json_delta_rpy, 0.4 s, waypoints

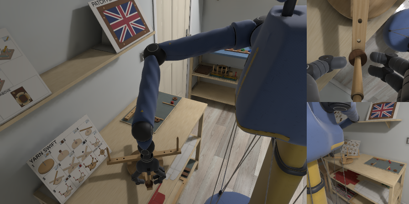R 545 328 108, 1 -2 -100, -91 -42 0, 42, tips 0 -33 159, 15 32 160, -15 32 160. Base. Camera 282 994 1112, 25 -78 -58, -96 -28 -4

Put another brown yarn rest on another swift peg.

{"arm": {"position": {"x": 0.5, "y": -5.5, "z": 91.4}, "rotation": {"roll": -0.1, "pitch": 0.1, "yaw": 0.0}, "grip": 0.29, "thumb": {"thumb_x": 0.0, "thumb_y": -2.0, "thumb_z": 0.0}, "index": {"index_x": 0.0, "index_y": 2.0, "index_z": 0.0}, "middle": {"middle_x": 0.0, "middle_y": 2.0, "middle_z": 0.0}}}
